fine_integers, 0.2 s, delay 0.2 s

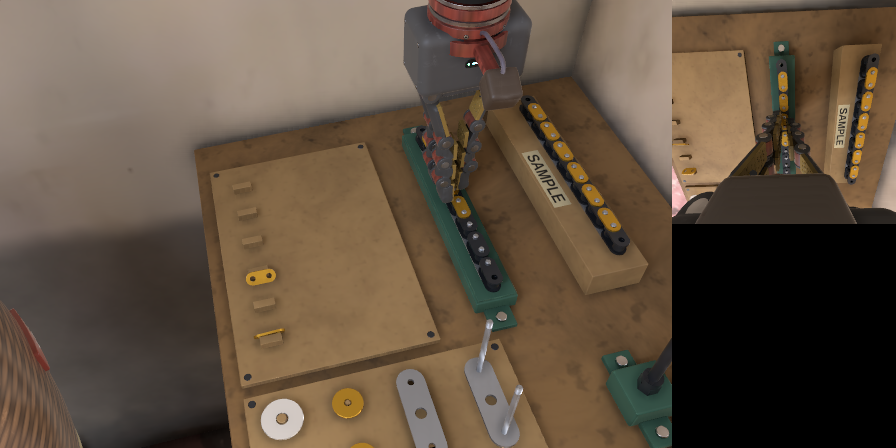R 604 -104 812, 1 0 -100, 90 -43 1, 7. Base. Camera 249 -407 1281, 37 53 -76, 78 -62 -6
60434,-10372,81168,26540,16750,81,703,0,0,0

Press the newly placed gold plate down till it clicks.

59749,-10292,79168,26573,16770,31,855,1,-2,-1
